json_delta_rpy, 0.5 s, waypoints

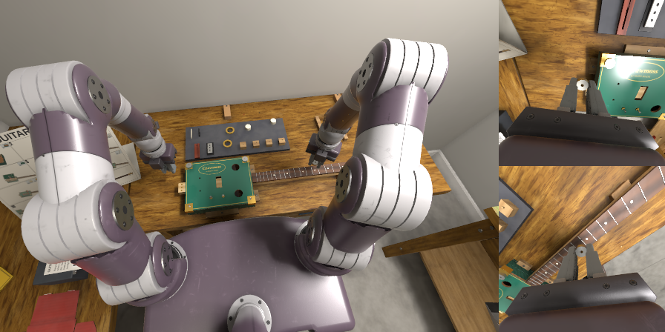R 352 -294 112, 0 0 -100, -53 -85 0, 20. L 396 222 113, -1 0 -100, -13 -99 0, 21. Base. Camera 7 -9 788, 47 -6 -88, -14 -99 0

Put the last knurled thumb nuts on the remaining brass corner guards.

{"right": {"position": {"x": 0.2, "y": 1.5, "z": 0.1}, "rotation": {"roll": -0.1, "pitch": 0.1, "yaw": 0.0}, "grip": 0.00}, "left": {"position": {"x": 0.9, "y": 1.7, "z": -0.7}, "rotation": {"roll": -0.1, "pitch": 0.1, "yaw": 0.0}, "grip": 0.00}, "base": {"forward": -40.0, "left": -21.7, "turn_left": 0.0}}
